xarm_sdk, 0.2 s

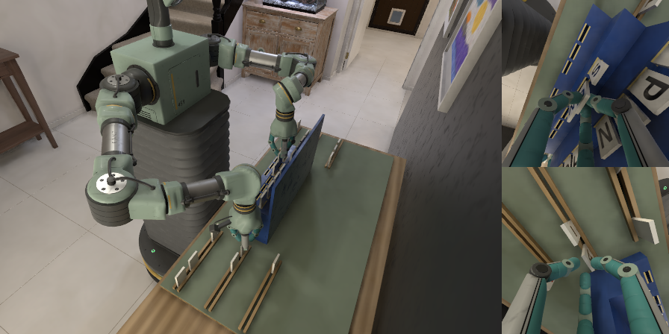R 493 -276 88, 5 0 -100, -49 87 -2, 20, tips 0 -18 146, 16 9 146, -15 9 147. L 449 68 156, 6 0 -100, 50 87 3, 2, tips 0 7 145, 11 -7 146, -6 -2 145. Base. Camera 704 -700 804, -33 67 -67, 88 48 4
right.set_servo_cartesian([492.9, -275.6, 88.3, -178.8, 2.5, -150.6])
right.set_gripper_position(117)
right.move_thumb(0.0, -17.8, 146.2)
right.move_index(15.6, 9.3, 146.5)
right.move_middle(-15.2, 8.5, 146.5)
left.set_servo_cartesian([448.8, 67.7, 156.3, 178.2, 2.8, 149.9])
left.set_gripper_position(11)
left.move_thumb(0.0, 7.3, 145.3)
left.move_index(11.2, -6.9, 146.4)
left.move_middle(-5.9, -2.5, 145.5)
base.move(0.0, 0.0, 0.0)

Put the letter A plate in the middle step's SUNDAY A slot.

right.set_servo_cartesian([493.0, -274.0, 84.7, -178.7, 2.3, -150.3])
right.set_gripper_position(118)
right.move_thumb(0.0, -18.7, 146.2)
right.move_index(15.5, 9.3, 146.5)
right.move_middle(-15.3, 8.7, 146.5)
left.set_servo_cartesian([449.5, 68.1, 154.1, 177.3, 2.2, 149.1])
left.set_gripper_position(3)
left.move_thumb(0.0, -4.1, 139.1)
left.move_index(-5.7, 3.2, 136.0)
left.move_middle(8.4, 5.2, 135.6)
base.move(0.1, -0.1, 0.0)
